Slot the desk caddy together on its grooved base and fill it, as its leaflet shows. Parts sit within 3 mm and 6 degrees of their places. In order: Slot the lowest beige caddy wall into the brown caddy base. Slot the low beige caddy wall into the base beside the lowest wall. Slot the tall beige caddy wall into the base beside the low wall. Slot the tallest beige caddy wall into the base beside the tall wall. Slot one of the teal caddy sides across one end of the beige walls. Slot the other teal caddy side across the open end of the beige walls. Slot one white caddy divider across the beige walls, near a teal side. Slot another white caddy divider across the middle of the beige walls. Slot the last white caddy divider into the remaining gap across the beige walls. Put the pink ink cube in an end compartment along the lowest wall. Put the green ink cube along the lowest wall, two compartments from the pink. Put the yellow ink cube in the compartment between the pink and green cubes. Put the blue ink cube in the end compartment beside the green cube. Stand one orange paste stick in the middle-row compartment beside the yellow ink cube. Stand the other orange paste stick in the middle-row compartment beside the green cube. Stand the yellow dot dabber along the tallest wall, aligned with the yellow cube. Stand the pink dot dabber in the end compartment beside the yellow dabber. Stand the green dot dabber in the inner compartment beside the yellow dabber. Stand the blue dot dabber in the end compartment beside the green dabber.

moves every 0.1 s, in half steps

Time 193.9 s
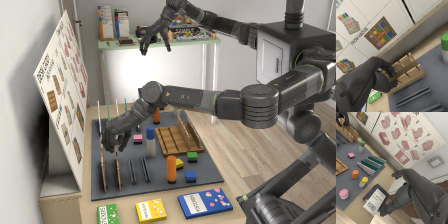C526 R485602608500600500407500463096t515488623i524605624m506606625r490540566l479539560e551586675 L456644478485599497597516519013t515467625i524439625m506439626r490460566l479461559e557595446

hold
hold
L501498498
hold
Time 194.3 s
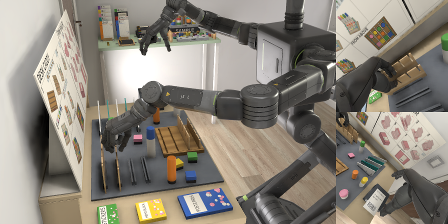C526 R485602608500600500407500463096t515488623i524605624m506606625r490540566l479539560e551586675 L456644477485599497597516519013t515467625i524439625m506439626r490460566l479461559e557595446

hold
hold
L502508501
L502520501
L502528501
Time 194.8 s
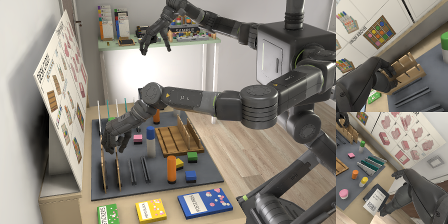C526 R485602608500600500407500463096t515488623i524605624m506606625r490540566l479539560e551586675 L456646478485599497597516519013t515467625i524439625m506439626r490460566l479461559e557596446

L503528499500498500500t500496500i500503500m500503500
L503518499t500494500i500505500m500506500
L503510499t500494500i500505500e497498503
Lt500494500i500506500m500506500
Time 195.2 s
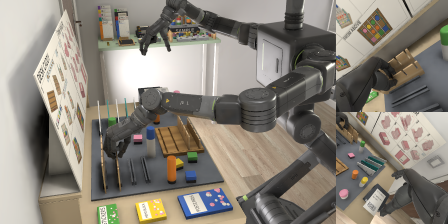C526 R485602608500600500407500463096t515488623i524605624m506606625r490540566l479539560e551586675 L456651478485599497597516520004t515462625i524443626m507444626r490460566l479461559e557598447

Lt500495500i500506500m500506500
Lt500496499i500502499m500502499
Lt501488496i499503498m499504497r500500498l500500499
Lt502482493i498506497m499506496r500500497l501500497
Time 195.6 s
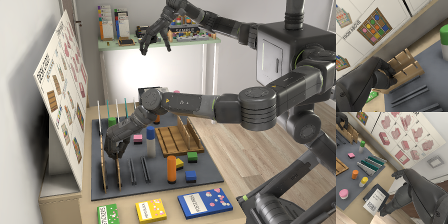C526 R485602608500600500407500463096t515488623i524605624m506606625r490540566l479539560e551586675 L456651478485599497597516520000t515461625i524445626m507445626r490460565l479461559e557597447

Lt502481492i498508496m499508495r500500497
Li498510496m499510495r500500497l501499497
Lr500500497
Li498509497r500500497l500500498
